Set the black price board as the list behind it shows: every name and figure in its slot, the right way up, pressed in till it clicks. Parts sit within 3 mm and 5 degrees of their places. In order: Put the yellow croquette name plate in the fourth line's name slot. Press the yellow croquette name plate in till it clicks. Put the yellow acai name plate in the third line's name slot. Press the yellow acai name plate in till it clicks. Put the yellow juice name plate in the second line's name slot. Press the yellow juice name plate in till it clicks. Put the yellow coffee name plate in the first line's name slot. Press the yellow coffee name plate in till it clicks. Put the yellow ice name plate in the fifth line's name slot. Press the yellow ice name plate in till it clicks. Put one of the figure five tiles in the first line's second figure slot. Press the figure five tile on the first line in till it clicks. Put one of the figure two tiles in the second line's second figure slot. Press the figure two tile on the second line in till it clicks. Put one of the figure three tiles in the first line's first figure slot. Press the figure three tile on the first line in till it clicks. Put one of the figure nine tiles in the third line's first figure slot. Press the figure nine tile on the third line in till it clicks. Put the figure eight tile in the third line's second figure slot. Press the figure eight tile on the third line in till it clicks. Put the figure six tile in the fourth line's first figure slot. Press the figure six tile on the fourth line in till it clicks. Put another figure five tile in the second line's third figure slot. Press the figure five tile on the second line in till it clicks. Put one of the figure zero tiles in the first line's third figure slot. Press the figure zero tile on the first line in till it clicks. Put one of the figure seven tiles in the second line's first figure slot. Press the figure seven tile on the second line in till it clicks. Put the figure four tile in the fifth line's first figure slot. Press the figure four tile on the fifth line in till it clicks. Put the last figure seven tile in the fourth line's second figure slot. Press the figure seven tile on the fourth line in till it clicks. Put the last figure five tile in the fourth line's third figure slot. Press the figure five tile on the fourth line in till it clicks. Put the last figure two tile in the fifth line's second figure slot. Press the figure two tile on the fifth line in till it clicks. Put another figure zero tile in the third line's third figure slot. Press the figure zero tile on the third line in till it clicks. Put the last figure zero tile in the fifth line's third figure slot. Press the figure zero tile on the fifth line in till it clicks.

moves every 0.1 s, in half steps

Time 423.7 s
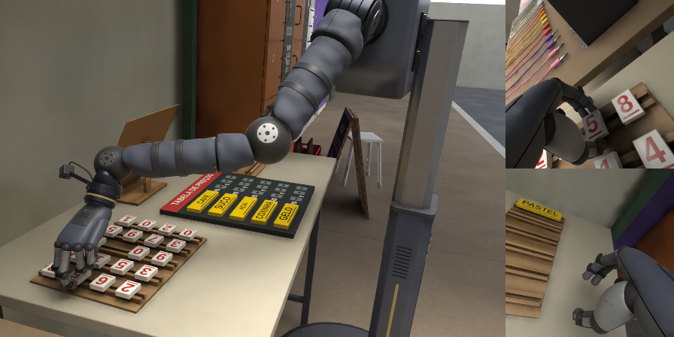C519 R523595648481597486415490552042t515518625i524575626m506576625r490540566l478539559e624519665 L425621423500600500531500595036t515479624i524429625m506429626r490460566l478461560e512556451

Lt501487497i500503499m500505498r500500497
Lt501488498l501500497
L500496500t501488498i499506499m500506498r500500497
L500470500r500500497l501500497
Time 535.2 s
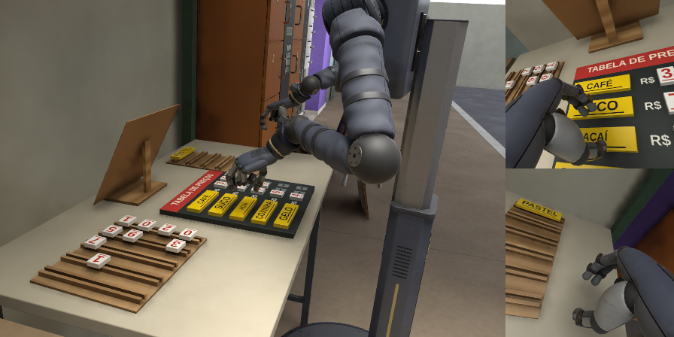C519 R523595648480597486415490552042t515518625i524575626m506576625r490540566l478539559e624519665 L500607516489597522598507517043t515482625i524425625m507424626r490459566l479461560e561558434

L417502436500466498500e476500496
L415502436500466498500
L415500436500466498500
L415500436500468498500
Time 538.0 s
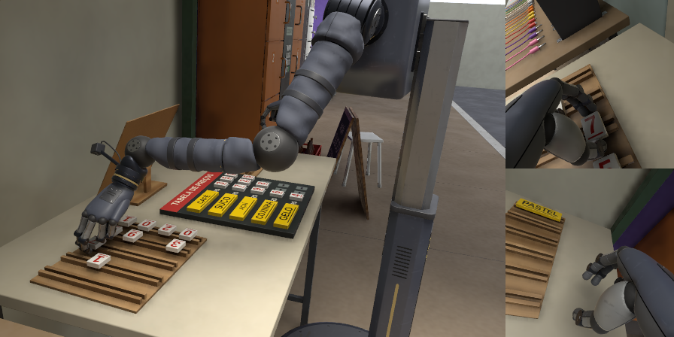C519 R523595648480597486415490552042t515518625i524575626m506576625r490540566l478539559e624519665 L421621456479598507531500595043t515482625i524425625m507424626r490459566l479461560e517562456

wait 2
Lt500495500i500504501m500506500
hold
Lt500495499i500505500m500506499
Lt500500499i500507500m500501500
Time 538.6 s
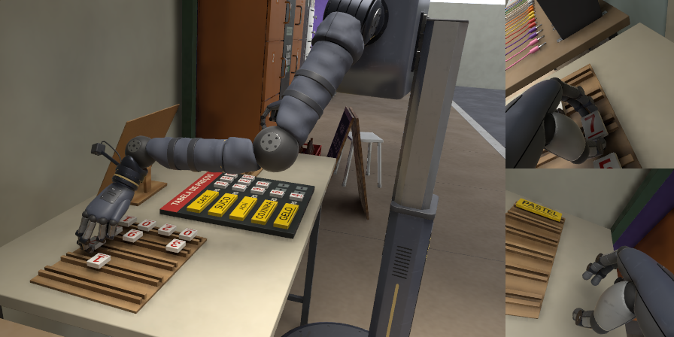C519 R523595648480597486415490552042t515518625i524575626m506576625r490540566l478539559e624519665 L421621456479598507531500595036t515479625i524428626m507429626r490459566l479461560e517562456

Lt500498499i500503499m500502499
Lt500492499i499503499m500504499r500500499l500499499
Lt501486498i499504499m499506498r500500497l501500497
Lt501486498i499505499l501500497
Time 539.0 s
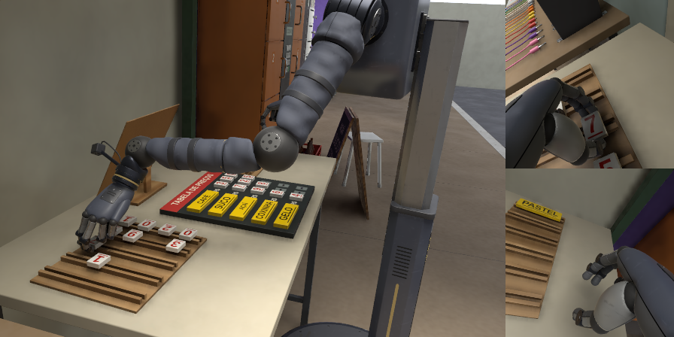C519 R523595648480597486415490552042t515518625i524575626m506576625r490540566l478539559e624519665 L421621456479598507531500595034t515479624i524430625m506430625r490459565l479461559e517562456

L500484500i499506499r500500497l501500497
L500456500t501488498m500506498r500500497l501500497
L513440513500506500500
L539444535500516500500r500500497l500500498
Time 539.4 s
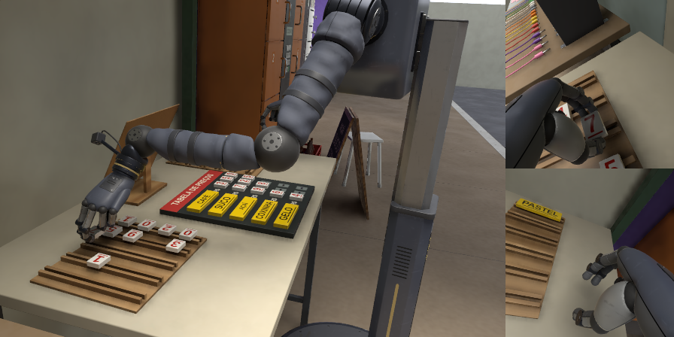C519 R523595648480597486415490552042t515518625i524575626m506576625r490540566l478539559e624519665 L422613457479598507533500594033t515478624i523430626m506430625r490460561l480461555e518562453

L562460553500524500500e549504464
L575480566500530498500r500499497l500499498e556504466
L580494574500532498500e558506471
L582502576502534500500e556506476
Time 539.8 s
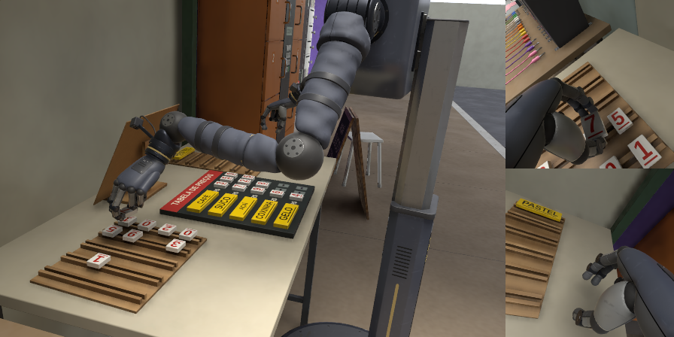C519 R523595648480597486415490552042t515518625i524575626m506576625r490540566l478539559e624519665 L437607471481598511552501586033t515478624i523430626m506430625r491459558l479460553e530563446

L582504576502534500500r499499498l500499499e554502478
L582502576500534500500e547500480
L582502576500534500500
L580502574500534498500r500499499l500499499
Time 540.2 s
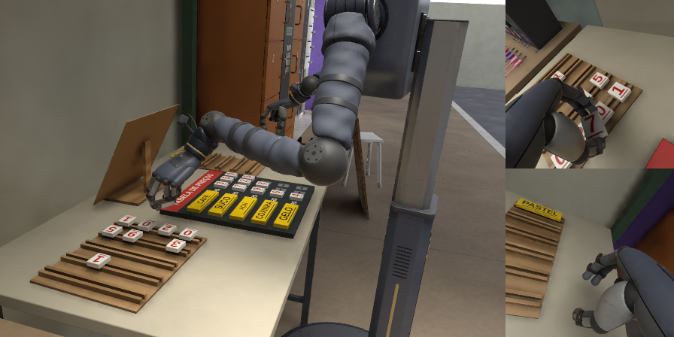C519 R523595648480597486415490552042t515518625i524575626m506576625r490540566l478539559e624519665 L456607488484598515572501570033t515478624i523430626m506430625r490458556l479459552e541563442

L580502574502534498500
L580502574502534500500e529498492
L580502574500534500500e524498494
L580502574500534500500e522502500
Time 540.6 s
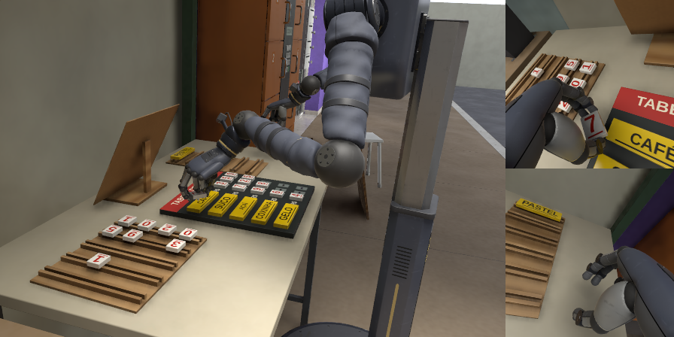C519 R523595648480597486415490552042t515518625i524575626m506576625r490540566l478539559e624519665 L474608504489598519587501549033t515478624i523430626m506430625r490457556l478458551e548563441

L582502576502534498500e522504504
L582502576502534500500e519506509
L580502576500532500500e517508513
L580502574500532500500e515512519
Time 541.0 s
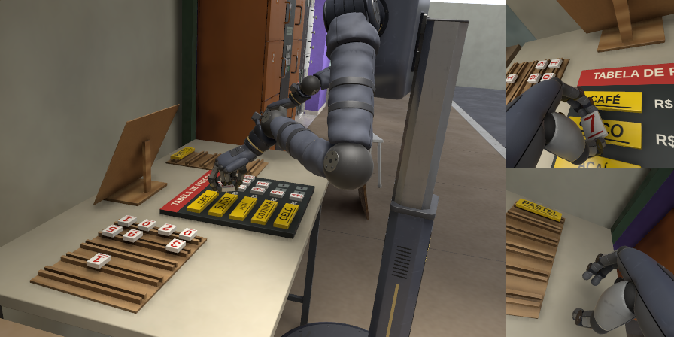C519 R523595648480597486415490552042t515518625i524575626m506576625r490540566l478539559e624519665 L492608521494598521597500525033t515478624i523430626m506430625r490457556l478458551e552565443

L580500574500534500500e516514521
L582502574500534498500e516514525
L580502576502534498500e512514529
L580502576502534500500e512516531
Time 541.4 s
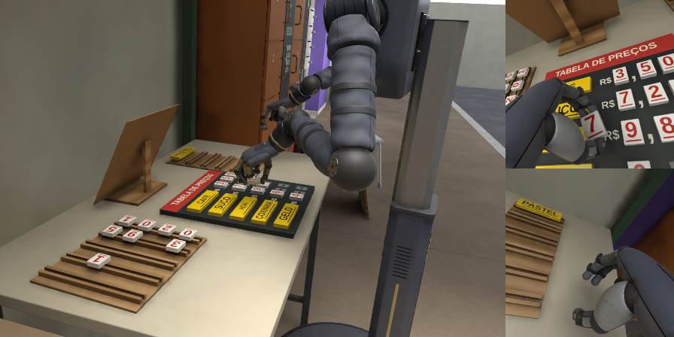C519 R523595648480597486415490552042t515518625i524575626m506576625r490540566l478539559e624519665 L510608538500598522600500500033t515478624i523430626m506430625r490457556l478458551e556568448

L580504574500534500500e513518535
L580508574500534500500e511518539
L567518563502528498500e508514531
L543532539502518498500e504508520
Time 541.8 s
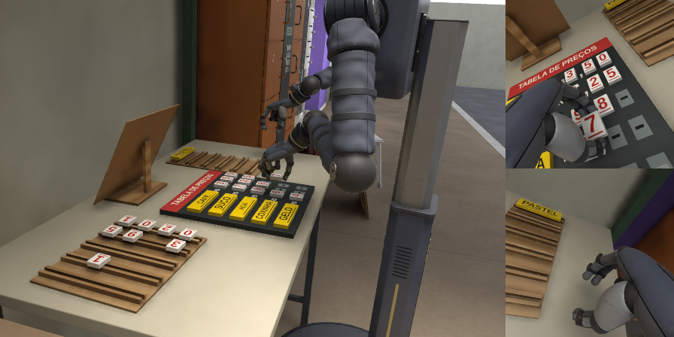C519 R523595648480597486415490552042t515518625i524575626m506576625r490540566l478539559e624519665 L527611553505598521597500476033t515478624i523430626m506430625r490457556l478458551e558572456

L521532518500508500500t500488498e501502508
Le500500502
L500504500
hold
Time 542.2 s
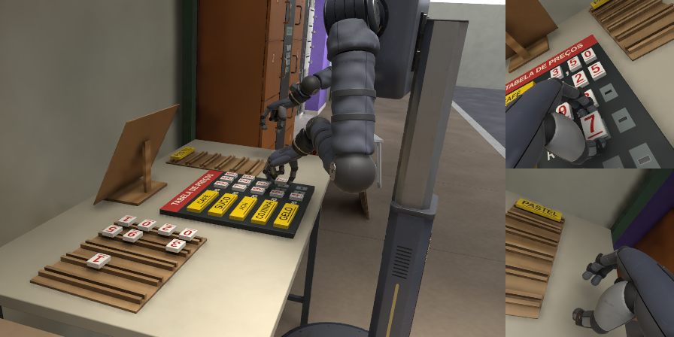C519 R523595648480597486415490552042t515518625i524575626m506576625r490540566l478539559e624519665 L530615556506598521596500473033t515478624i523430626m506430625r490457556l478458551e558572458

hold
L500506502
L498512502
L498514500
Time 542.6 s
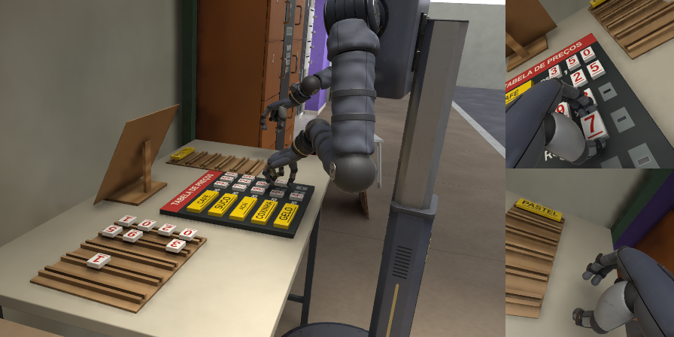C519 R523595648480597486415490552042t515518625i524575626m506576625r490540566l478539559e624519665 L529616556506598521596500473033t515478624i523430626m506430625r490457556l478458551e558572458

L500514500
L500512500
L500510500
hold
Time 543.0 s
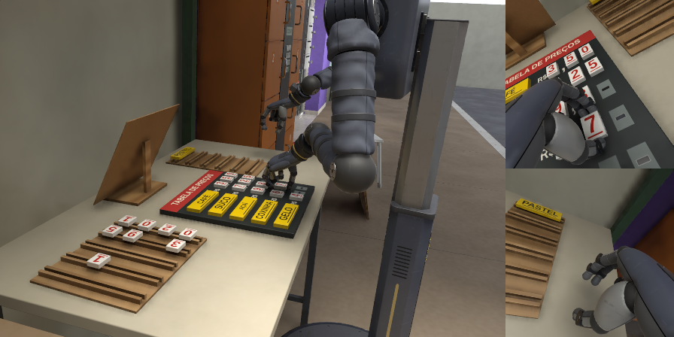C519 R523595648480597486415490552042t515518625i524575626m506576625r490540566l478539559e624519665 L529619556506598521596500473033t515479625i523430626m506430625r490457556l478458551e559572458

hold
Lt500491498i500504499m500504499
Lt500497500i500501500m500501500
L500502500t500501500i500499500m500499500
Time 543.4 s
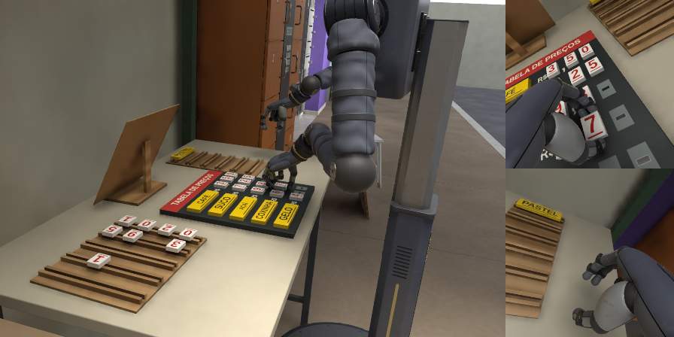C519 R523595648480597486415490552042t515518625i524575626m506576625r490540566l478539559e624519665 L529619556505598521596500473035t515480625i524430626m506430625r490457556l478458551e559572458

Lt500502500i500498500m500498500
Lt500503500i500496500m500496500
Lt500503500m500496500
Lm500495500
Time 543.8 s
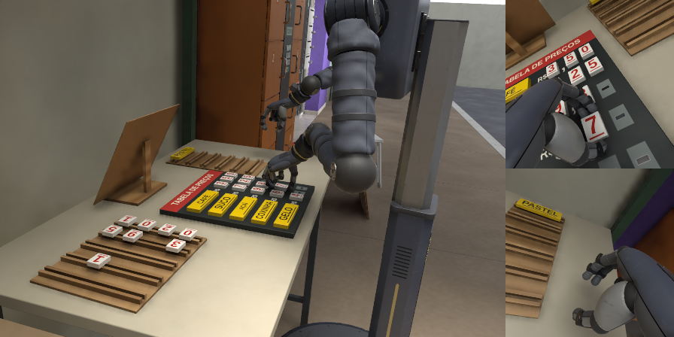C519 R524595648480597486415490552042t515518625i524575626m506576625r490540566l478539559e624519665 L530619556505598521596500473041t515483625i524426626m506428625r490457556l478458551e559572458

Lt500501500
Lm500496501
Lm500495501
L498498500
L498484500m500495501
L494470500m499495501
